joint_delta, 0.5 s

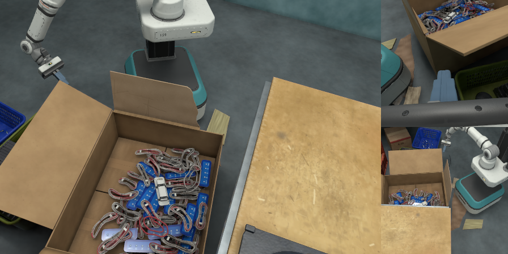R joints 89 84 62 40 81 26, 209 -520 450, 63 54 -56, 65 -76 -1, 0. Torso joints 282. Camera 1317 -264 1498, -57 20 -80, 24 97 7

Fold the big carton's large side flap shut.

R431468493543502550504
